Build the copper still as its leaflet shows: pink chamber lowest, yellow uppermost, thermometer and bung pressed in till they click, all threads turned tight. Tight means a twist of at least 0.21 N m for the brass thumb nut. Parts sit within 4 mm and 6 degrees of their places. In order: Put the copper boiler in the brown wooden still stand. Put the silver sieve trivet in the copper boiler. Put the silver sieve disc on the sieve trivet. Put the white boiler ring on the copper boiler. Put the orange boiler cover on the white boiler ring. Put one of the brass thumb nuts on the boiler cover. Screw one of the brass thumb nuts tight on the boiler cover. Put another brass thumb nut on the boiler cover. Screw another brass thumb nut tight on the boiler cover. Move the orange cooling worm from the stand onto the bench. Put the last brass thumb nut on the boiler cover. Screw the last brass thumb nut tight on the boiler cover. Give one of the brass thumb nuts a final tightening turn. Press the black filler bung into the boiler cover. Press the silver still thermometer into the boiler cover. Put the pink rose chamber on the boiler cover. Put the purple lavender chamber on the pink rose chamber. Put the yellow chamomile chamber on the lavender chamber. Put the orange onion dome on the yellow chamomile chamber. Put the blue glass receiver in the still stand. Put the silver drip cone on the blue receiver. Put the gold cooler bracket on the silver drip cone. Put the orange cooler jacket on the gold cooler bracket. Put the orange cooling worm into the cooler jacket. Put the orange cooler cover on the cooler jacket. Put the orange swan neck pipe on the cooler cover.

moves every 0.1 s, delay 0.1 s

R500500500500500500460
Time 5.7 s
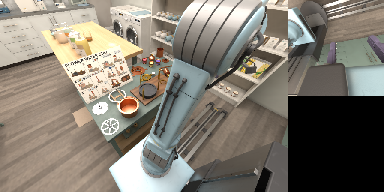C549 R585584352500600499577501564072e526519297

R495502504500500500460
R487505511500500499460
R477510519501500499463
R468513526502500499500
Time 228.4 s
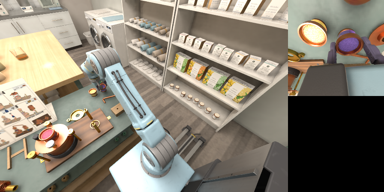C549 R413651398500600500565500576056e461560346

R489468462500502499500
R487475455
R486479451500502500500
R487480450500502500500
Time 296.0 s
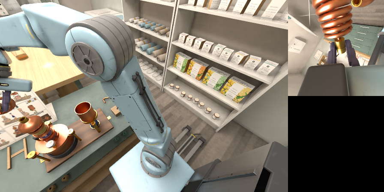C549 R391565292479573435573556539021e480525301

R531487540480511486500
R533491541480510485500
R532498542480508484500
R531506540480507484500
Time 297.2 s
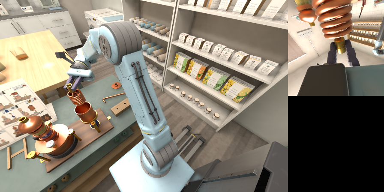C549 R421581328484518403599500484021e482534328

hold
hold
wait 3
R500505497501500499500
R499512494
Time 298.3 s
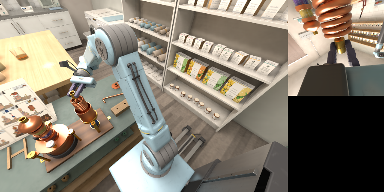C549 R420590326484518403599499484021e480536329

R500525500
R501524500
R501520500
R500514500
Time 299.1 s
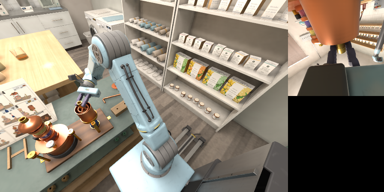C549 R421606326484519403599499484021e474542334

R500509500
R500507500
R500504500
hold
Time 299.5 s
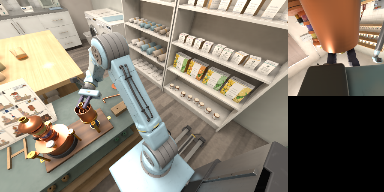C549 R420609326484518403599499484021e472543336

hold
hold
hold
R500503500501500500511
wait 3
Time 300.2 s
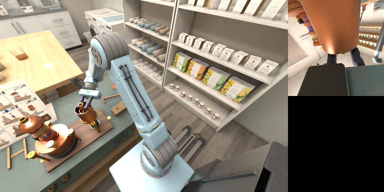C549 R421610326484519403599499484028e472543336

R500496500
R499489500
R498484501500500500512
R499482503501499500500
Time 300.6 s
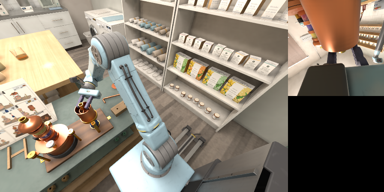C549 R420608326484519403599499484033e473543335

R502490510505499502500
R504504521510499504500
R506515531514498506500e500504506
R507520537517496507500
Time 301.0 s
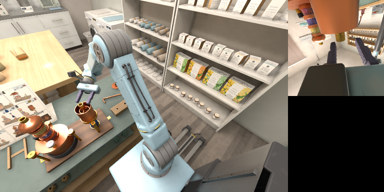C549 R421604331485526405599503485045e475541335

R507523539519495507500
R507524540520495507500
R507524540520495507500
R507524540519494507500
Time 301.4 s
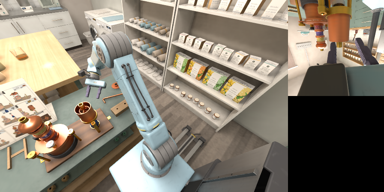C549 R424614348487550414598517495045e475544339

R507525540519493506500
R508525540520493505500
R508525541520492505500
R508525541519491504500
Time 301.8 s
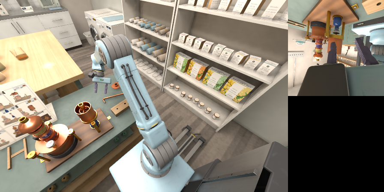C549 R427625366489571431596525511045e474548343

R507524540519491503500
R507524540519491503500
R508524541519490503500
R507524542519490502500
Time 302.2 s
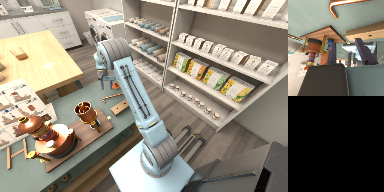C549 R431635384493588452591525532045e473552347

R507523542520490501500
R507524541519490500500
R507522539518489500500
R507521538517490499500
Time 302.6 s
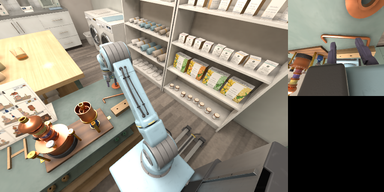C549 R434646402497597477584514552045e471557351

R506517531514492499500
R503513522511494499500
R502507512507497499500
R500503504
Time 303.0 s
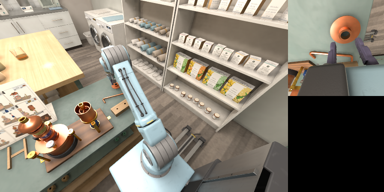C549 R437653416500600498577501564045e470561354

hold
hold
hold
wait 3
R500508500
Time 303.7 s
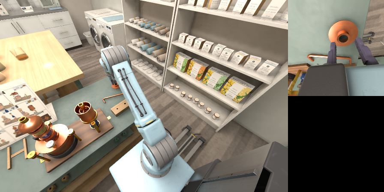C549 R437654417500600500576499565045e469562354

R501515500500500501500
R501516501
R502511502
R501507501
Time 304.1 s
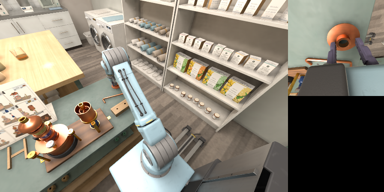C549 R437659417500600500576500565045e469564355

hold
hold
R500500500500500500460
R500499500500500500460
R500499500500500500460
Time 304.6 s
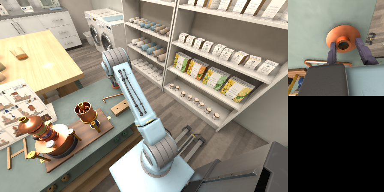C549 R437660417500600500576500565045e469565356

R500500500500500500463
hold
hold
hold
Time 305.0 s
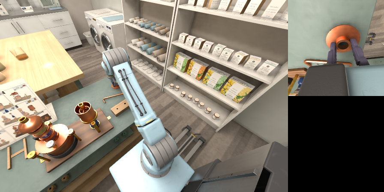C549 R438660417500600500576500565033e469565356

hold
R499491500
R499480499
R499467494
R499457489
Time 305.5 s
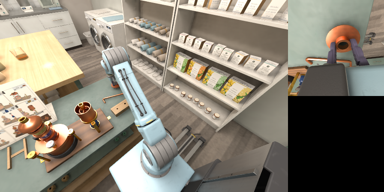C549 R437656417500600500576500564033e470563355

R497453481
R496455474
R495459468499499499500
R495463463
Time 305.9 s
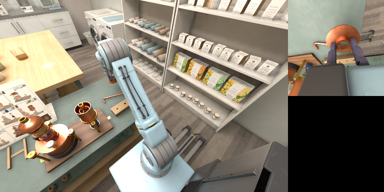C549 R436637409499600500576500564033e473550345

R494467459
R493470457
R493472455
R493475454
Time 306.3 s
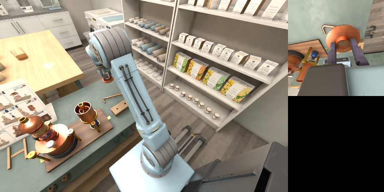C549 R433622392500600500576500565033e476538330

R492478453
R492479451
R492479451
R492481451
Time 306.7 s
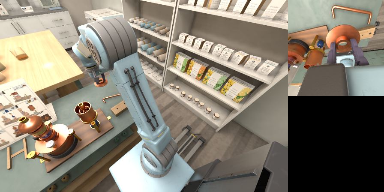C549 R430612371500600500576500565033e481529315

R492482451499500500500
R492482450
R492483451
R492484451
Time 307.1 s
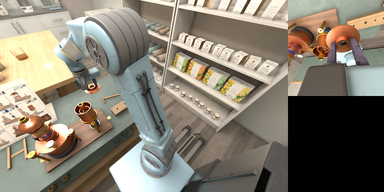C549 R426603349500600500576500565033e487523303

R492487453
R493492457
R495498469
R497503481
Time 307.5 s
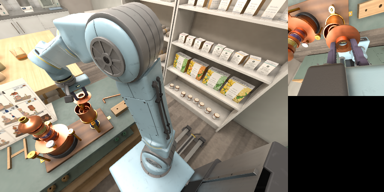C549 R423598329500600500576500565033e492521294

R498504492
hold
hold
hold
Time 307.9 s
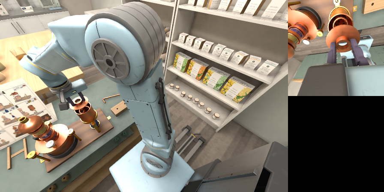C549 R422599324500600499576500565033e493520293

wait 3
R497505503
R495510506501500499500
R496511506
R498510502
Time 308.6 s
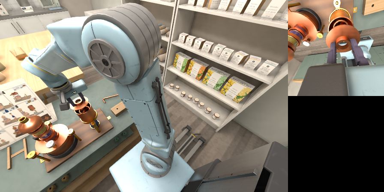C549 R421602325501600500576499565033e491521294

R500511500
R500511500
R500510500
R500510500
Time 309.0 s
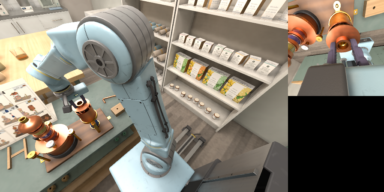C549 R421606325501600500576499565033e488522295

R500510500
R500509500
R500505500
hold
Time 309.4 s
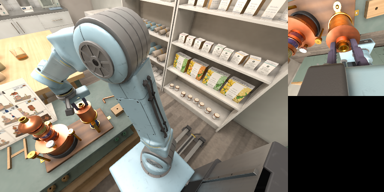C549 R420611325501600500576499565033e487522296

hold
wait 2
R500501500500500500511
hold
hold
